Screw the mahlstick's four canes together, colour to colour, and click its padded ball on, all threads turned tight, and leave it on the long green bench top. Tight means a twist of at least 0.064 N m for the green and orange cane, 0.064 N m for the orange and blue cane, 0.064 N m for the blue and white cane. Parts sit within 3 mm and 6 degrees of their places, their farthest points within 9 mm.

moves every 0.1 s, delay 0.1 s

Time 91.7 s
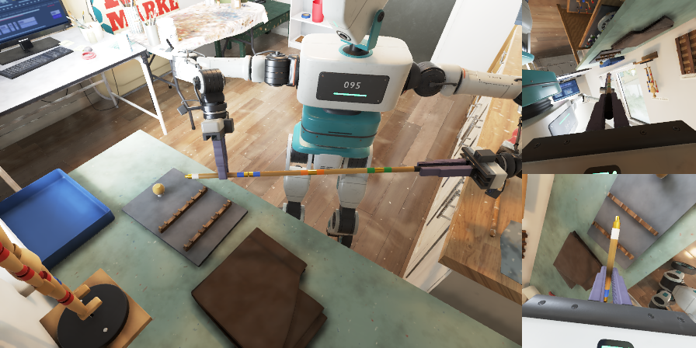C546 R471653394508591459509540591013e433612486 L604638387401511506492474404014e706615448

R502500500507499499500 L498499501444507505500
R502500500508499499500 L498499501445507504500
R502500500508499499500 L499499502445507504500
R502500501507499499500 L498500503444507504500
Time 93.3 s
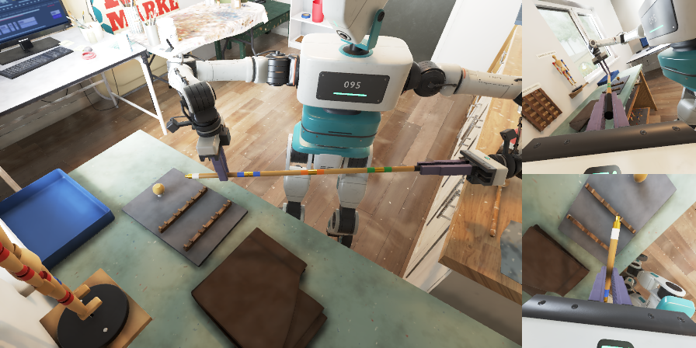C546 R471653395511599503505496600013e437604461 L604637387401509506510544589014e706616448

R502500500506499499500 L498500501456504503500
R501500501505499499500 L498500501468503502500
L498500501482502501500
hold
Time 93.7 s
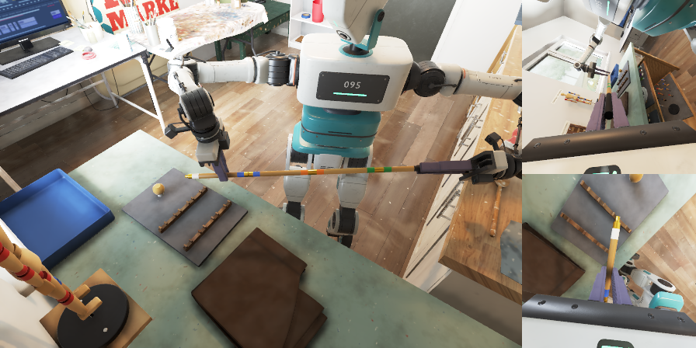C546 R471653395512599512504487599013e439604456 L604638387401510506511589543014e706616448

R502499500 L499499500
hold
R502499499500500500526
hold
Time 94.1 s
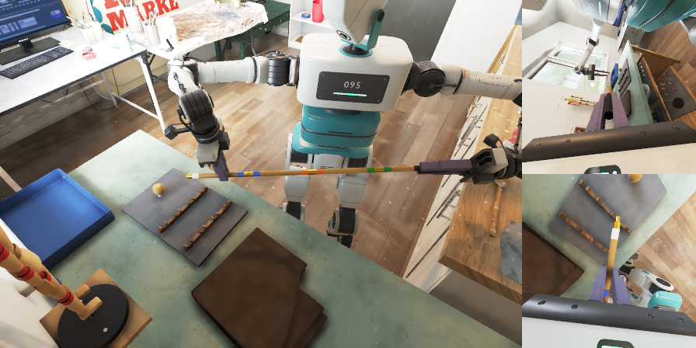C546 R471653395512598513504487599013e439604455 L604638387401510506512592538014e706617448

hold
L498500501
hold
L500499500499500502500
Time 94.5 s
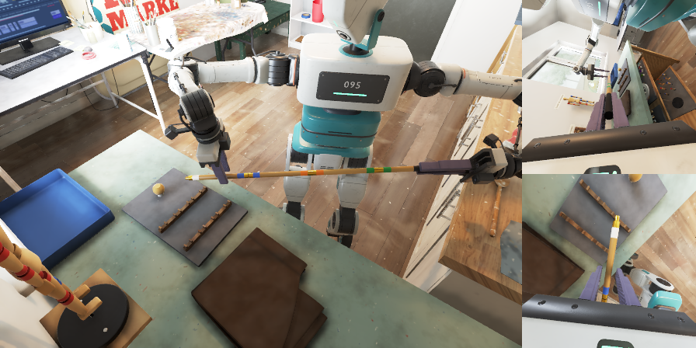C546 R471653395512598513504486599039e439603455 L604638387401511506512592538014e706616448

L500499500501500502500
R500500500498500500500 L500500500512499501500
R500500500497500500500 L500499500524497501500
R500500500495501500500 L500499500538496500500
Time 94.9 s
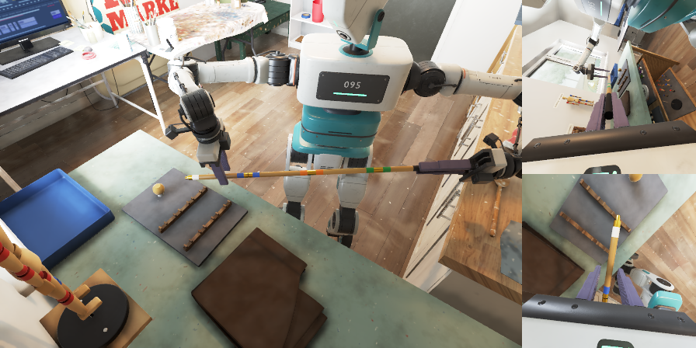C546 R471653395512599512504488599039e439604456 L604638388401510506512589544014e706616448

R499501500493501500500 L500499500549495499500
R500501500492501500500 L500499500554495499500
R500500500493501500500 L499499500555495499500
R500500499493500500500 L500500500555495499500
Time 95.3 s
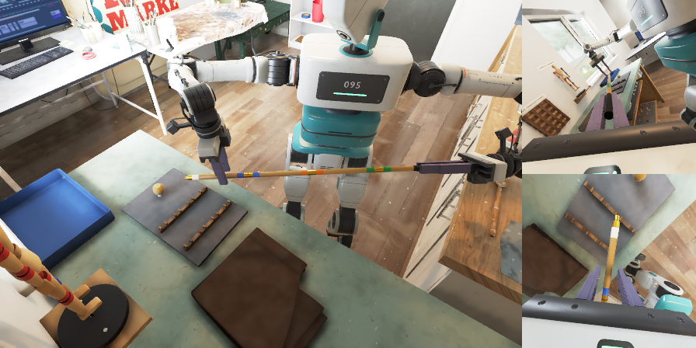C546 R471653395512599502505497600039e437605461 L604638388401509506509541591014e706615448

R500501499493500500500 L500499500555494499500
R500502500493501500500 L500499500556494499500
R500502500492501500500 L499499500556495498500
R500501499492501501500 L500499500555495498500
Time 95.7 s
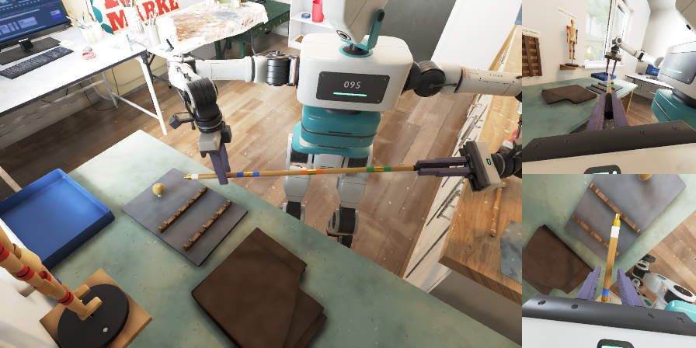C546 R471653395511599492506508600039e435606467 L604638388401509505501460592014e706613448

R500501499493501501500 L500499500555494499500
R500501499493501500500 L500499500555494499500
R500501499493501500500 L499499500555495499500e499494497
R500501499492501500500 L500499500555495499500e499490497
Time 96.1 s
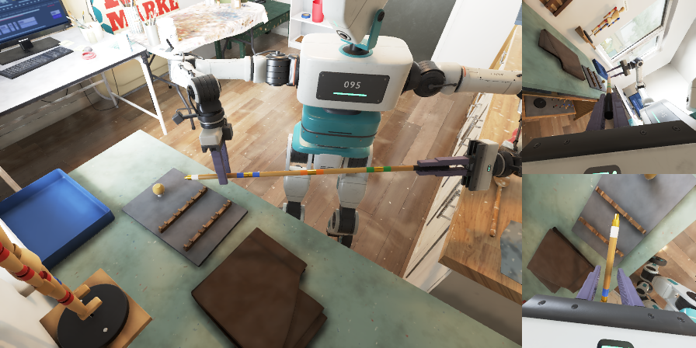C546 R471654394510597480507519598039e434608473 L604638388401510504492406532014e706611449

R500501499492500500500 L500500499556494498500
R500501499493500500500 L500499499555494498500
R500501499493501500500 L500499500555495499500
R500501498493501501500 L500499500555495499500
